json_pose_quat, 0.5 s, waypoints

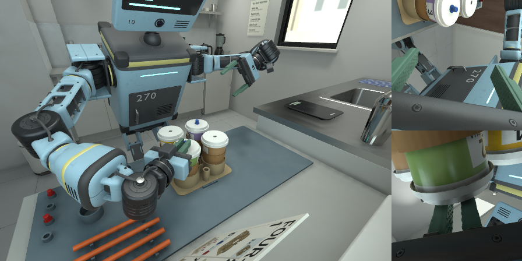R 507 -93 163, -54 84 0, -84 -54 0, 12. L 381 206 276, -16 -83 -54, -23 -50 84, 97. Base. Camera 883 -322 446, -71 51 -48, 58 82 1
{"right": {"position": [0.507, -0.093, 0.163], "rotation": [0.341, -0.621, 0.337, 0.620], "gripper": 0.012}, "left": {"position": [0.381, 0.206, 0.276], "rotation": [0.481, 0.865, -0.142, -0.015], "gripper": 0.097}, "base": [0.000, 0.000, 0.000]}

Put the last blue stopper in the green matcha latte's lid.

{"right": {"position": [0.507, -0.093, 0.161], "rotation": [0.340, -0.620, 0.338, 0.621], "gripper": 0.027}}
